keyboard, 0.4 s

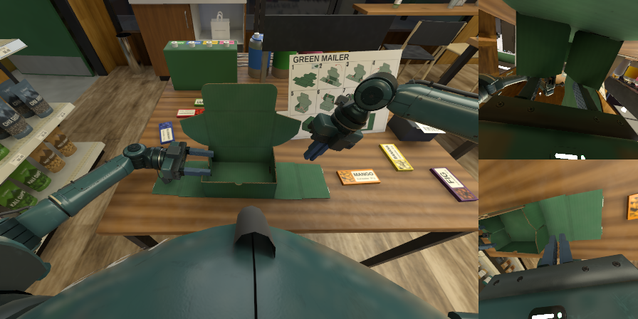R 199 384 338, -30 95 5, 95 31 -1, 7. L -94 429 347, 99 10 -3, 3 -1 100, 60. Base. Head 3 50. Camera 517, 0 77 64, 100 0 0

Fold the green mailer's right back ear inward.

R> d67 f34 s1 k1 j10 x7
